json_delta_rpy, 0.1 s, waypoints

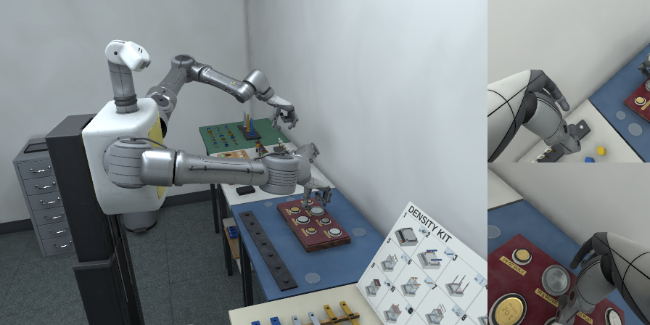R 657 154 60, 1 -1 -100, 97 24 0, 32, tips 14 18 125, 17 83 124, 7 48 69, -11 46 62. L 580 411 292, 0 -1 -100, -100 2 0, 14, tips 16 -29 123, 18 -72 124, 7 -47 80, -11 -44 71. Base. Camera 336 -1167 851, 4 91 -40, 100 -7 -6

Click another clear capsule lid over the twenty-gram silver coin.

{"right": {"position": {"x": -19.6, "y": -70.2, "z": 14.4}, "rotation": {"roll": 0.2, "pitch": 0.5, "yaw": 0.4}, "grip": 0.32, "thumb": {"thumb_x": 0.3, "thumb_y": -1.6, "thumb_z": 0.8}, "index": {"index_x": 0.0, "index_y": 2.3, "index_z": 1.4}, "middle": {"middle_x": 0.0, "middle_y": -0.6, "middle_z": 10.0}, "ring": {"ring_x": 0.0, "ring_y": -2.0, "ring_z": 8.7}}, "left": {"position": {"x": 0.0, "y": -0.5, "z": 0.1}, "rotation": {"roll": 0.1, "pitch": 0.0, "yaw": 0.0}, "grip": 0.15, "thumb": {"thumb_x": 0.3, "thumb_y": -0.8, "thumb_z": -0.1}, "index": {"index_x": 0.8, "index_y": 0.7, "index_z": 0.0}, "middle": {"middle_x": 0.0, "middle_y": -0.1, "middle_z": 0.2}, "ring": {"ring_x": 0.0, "ring_y": 0.1, "ring_z": -0.8}}, "base": {"forward": -0.1, "left": 0.0, "turn_left": 0.0}}
